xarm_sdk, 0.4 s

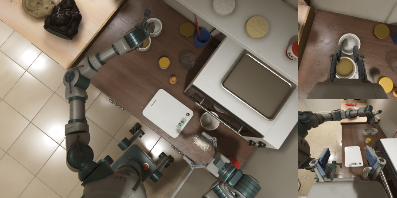R 387 -34 1246, -7 90 -42, 99 9 4, 96. L 671 474 991, 61 20 -77, 31 -95 -1, 34. Camera 324 126 2128, 8 8 -99, 70 -71 0
right.set_servo_cartesian([387.0, -34.5, 1246.2, 174.3, -65.0, 100.6])
right.set_gripper_position(850)
left.set_servo_cartesian([670.9, 474.3, 990.6, -179.6, -39.9, 17.7])
left.set_gripper_position(299)

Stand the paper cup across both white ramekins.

right.set_servo_cartesian([387.0, -34.7, 1246.1, 174.1, -65.0, 100.7])
left.set_servo_cartesian([625.7, 385.7, 1017.0, -179.5, -39.1, 15.8])
